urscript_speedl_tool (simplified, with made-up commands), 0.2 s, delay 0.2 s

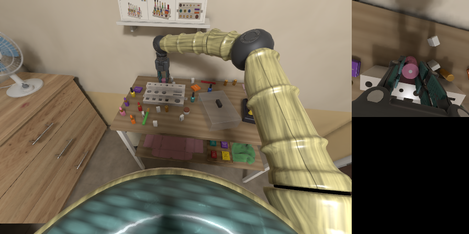R -83 515 764, 0 100 3, 98 0 -18, 35. Camera 582, 0 77 64, 100 0 0

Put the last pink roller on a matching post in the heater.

speedl(in_tool([-0.010, 0.043, -0.162, 0.05, 0.37, -0.17]), a=5)
rq_move(196)
